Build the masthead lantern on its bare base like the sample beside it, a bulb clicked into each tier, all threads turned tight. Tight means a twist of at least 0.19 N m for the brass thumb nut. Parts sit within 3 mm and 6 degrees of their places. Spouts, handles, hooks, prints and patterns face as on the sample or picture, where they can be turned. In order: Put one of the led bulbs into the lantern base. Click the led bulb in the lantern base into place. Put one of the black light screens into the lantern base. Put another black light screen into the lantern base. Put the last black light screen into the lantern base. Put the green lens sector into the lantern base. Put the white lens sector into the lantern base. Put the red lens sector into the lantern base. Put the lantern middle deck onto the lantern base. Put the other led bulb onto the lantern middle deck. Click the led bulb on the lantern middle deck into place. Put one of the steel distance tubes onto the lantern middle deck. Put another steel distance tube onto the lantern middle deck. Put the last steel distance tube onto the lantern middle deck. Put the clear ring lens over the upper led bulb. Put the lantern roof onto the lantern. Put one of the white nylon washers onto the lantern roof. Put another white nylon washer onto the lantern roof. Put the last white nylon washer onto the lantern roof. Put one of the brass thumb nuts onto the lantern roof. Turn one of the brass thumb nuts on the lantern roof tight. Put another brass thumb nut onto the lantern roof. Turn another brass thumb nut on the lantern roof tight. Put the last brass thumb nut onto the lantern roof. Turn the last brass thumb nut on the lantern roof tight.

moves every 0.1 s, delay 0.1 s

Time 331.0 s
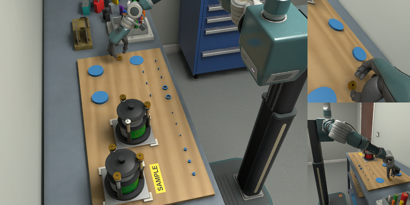C547 R459756575499600502415500447035t515522624i524572625m506572625r490541566l479539559e550669598

R502512499
R502514499
R501512499500500500500
R501507498
hold
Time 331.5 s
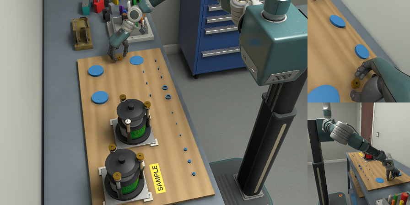C547 R459762575499600502415501447035t515522624i524572625m506572625r490541566l479539559e548671597

hold
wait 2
Rt500504500i500498500m500497500
Rt500506500i500496500m500495500
Ri500496500m500495500
Rt500505500i500496500m500495500
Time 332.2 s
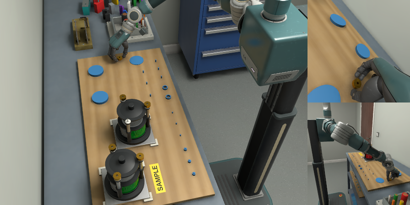C547 R459762575499600502415501447026t515527624i524568625m506568625r490541566l479539559e548671597

Rt500504500i500496500m500495500
Rt500504500i500496500m500495500
Rt500504500i500496500m500495500
Rt500499500i500496500m500500499
R502499499i500498500
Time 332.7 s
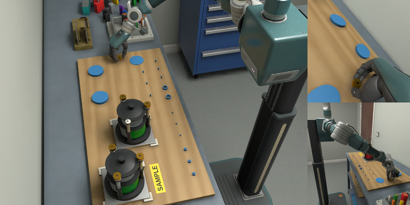C547 R459762575499600502415500447020t515529625i524564625m506563626r490541566l479539559e548670597

Rt501507498m500496498
Rt501513497i499498499m500494499r500500497l500501498
Rt501510498m500495499l501500497
R501498498t501510498i499497499m500495499
R501491498i500496499m500494498r500500497l501501497
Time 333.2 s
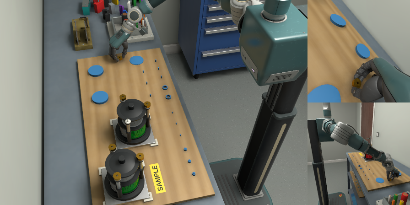C547 R459762575499600502415500447018t515530624i523564625m506563626r490540563l479539557e548670597

R502484495l501500497
R504477484r500500497
R506473469r500501497l500500498
R507472457
R508474451
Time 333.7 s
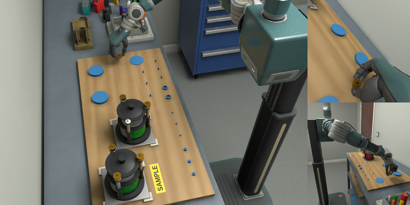C547 R461751564499600502415500447018t516530625i524563625m507563626r490541559l479540553e551667599

R508476449t500511497i499496499m499493497r500501498l500501498
R509477449t500512497i499495499r500501498
R509477449t500513496i499494498m499492497r500501498
R508477449l500501499e485496494
R508477449r500501499e482494492
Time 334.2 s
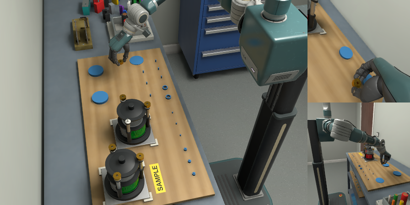C547 R464739537499600502415500447017t515531625i524563625m506562625r490542557l478541551e547666597

R509478448
R509478449
R509478449
R509479449
R509480448
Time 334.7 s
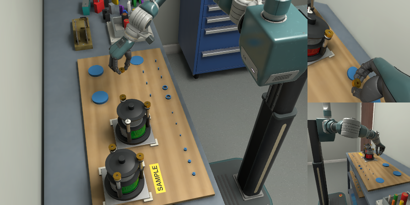C547 R468727510499600502415500447017t515531624i524563625m506562625r490543556l478541551e535664589

R508481448e469492474
R508482448e468490470
R509483447e469492468
R510485447e470493465
R509487447e471493461
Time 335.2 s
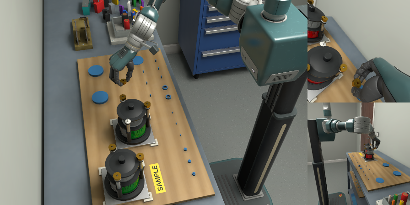C547 R472718481499600501415500447017t515531624i524563625m506562625r490543556l478541551e518660573

R508490446e472495457
R509495445e474497454
R509498446e477500452
R509503449e481503454
R508507456e486503460
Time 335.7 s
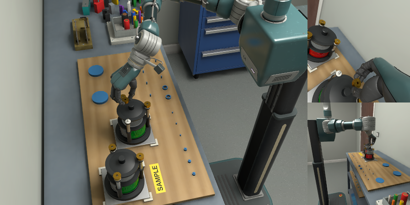C547 R475716453499600502415500447017t515531624i524563625m506562625r490543556l478541551e504658548

R506511471t499513496m500492496
R504512487
R502508497
hold
R501500499
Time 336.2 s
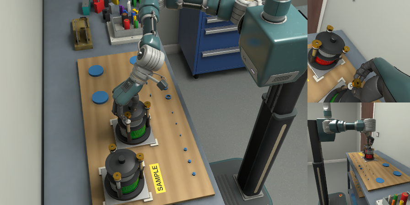C547 R477721445499600501415500447017t515530624i524563625m506562625r490543556l478541551e502660540

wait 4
R501500500
hold
hold
hold
R501500500
R501503500501500501500
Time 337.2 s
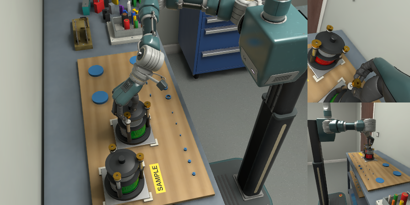C547 R477721445499600501415500447017t515530624i524563625m506562625r490543556l478541551e502660540

R502505499
R502505498501500501500
R502505499
R501505499
R501504499
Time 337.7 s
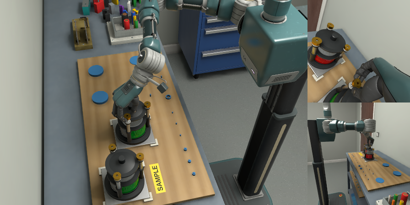C547 R477724445498600503415499447017t515530624i524563625m506562625r490543556l478541551e502662540

R501504499
R502504499
R502503499
hold
hold
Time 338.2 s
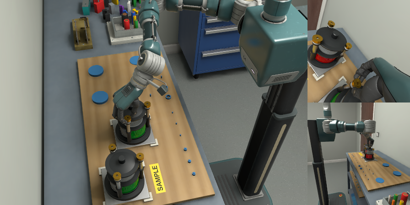C547 R477726445498600503415499447018t515530624i524563625m506563625r490543556l478541551e502663539

Rt500510497i499497499m500494497
Rt500503499i500499499m500498499
Rt500499500i500501500m500501500
Rt500499500i500501500m500501500
Rt500498500i500502500m500502500
Rt500498500i500503500m500502500
Rt500497500i500503500m500503500
Rt500497500m500503500r500500501l500500501
Rr500497503l500500503
Rr500498506l500499503
